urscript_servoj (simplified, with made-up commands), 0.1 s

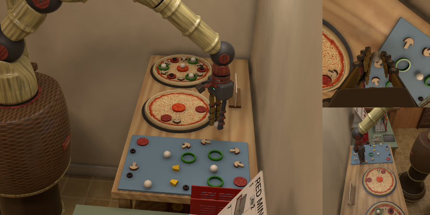R joints -14 43 25 65 0 46 -25, 725 174 83, 1 0 -100, 64 -77 1, 24. Torso joints 336. Base. Camera 827 -1168 1042, -19 81 -56, 97 22 0
servoj([-0.2480, 0.7503, 0.4366, 1.1306, -0.0067, 0.8087, -0.4420])
rq_move(208)
set_torso([0.336])
set_base([0.000, 0.000, 0.0000])

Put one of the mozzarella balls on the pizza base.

servoj([-0.3229, 0.7179, 0.4515, 1.1655, -0.0062, 0.7980, -0.3672])
rq_move(209)
set_base([0.000, 0.000, -0.0002])
